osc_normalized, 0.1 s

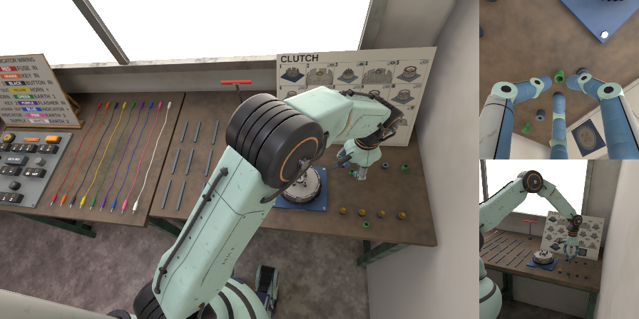R 406 -376 50, 0 0 -100, 99 17 0, 23, tips 0 -20 146, 17 10 147, -17 10 147. Base. Camera 21 -212 810, 45 23 -87, 15 -97 -18

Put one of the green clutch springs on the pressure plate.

[-0.002, 0.001, -0.047, 0.001, 0.001, 0.007, 0.68, 0.000, 0.000, 0.000, 0.000, 0.000, 0.000, 0.000, 0.000, 0.000, 0.000, 0.000, 0.000]
